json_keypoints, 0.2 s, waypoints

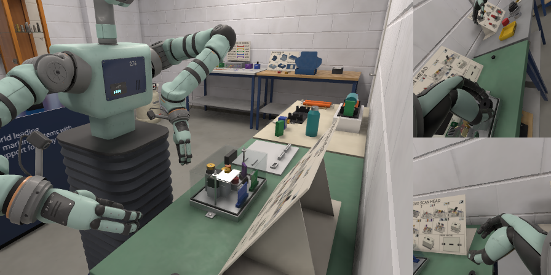R 509 -419 211, 14 81 -57, 99 -17 0, 35, tips 13 15 104, 20 63 105, 6 63 105. L 368 -76 129, 1 -1 -100, -83 56 -1, 19, tips 13 -23 104, 20 -54 105, 5 -54 105. Base. Camera 803 -643 469, -49 80 -36, 85 52 -2
{"right": {"points": [492.3, -515.6, 279.8, 482.1, -414.0, 211.0, 536.7, -423.5, 211.2], "thumb": [12.6, 15.0, 104.5], "index": [19.7, 63.0, 105.2], "middle": [5.5, 63.1, 105.1]}, "left": {"points": [366.4, -74.9, 249.1, 351.5, -65.1, 128.8, 383.5, -86.9, 129.3], "thumb": [13.1, -23.0, 104.1], "index": [19.8, -54.5, 105.1], "middle": [5.0, -54.0, 105.1]}, "base": [0.0, 0.0, 0.000]}

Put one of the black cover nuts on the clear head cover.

{"right": {"points": [492.5, -516.0, 280.3, 482.2, -414.4, 211.4, 537.0, -423.9, 211.6], "thumb": [12.8, 14.8, 104.5], "index": [19.7, 63.6, 105.3], "middle": [5.5, 63.0, 105.1]}, "left": {"points": [372.6, -59.7, 256.6, 362.6, -52.7, 136.7, 382.0, -67.0, 136.6], "thumb": [13.2, -32.6, 101.5], "index": [19.7, -50.8, 104.3], "middle": [4.9, -48.2, 103.1]}, "base": [-0.1, 0.0, 0.000]}
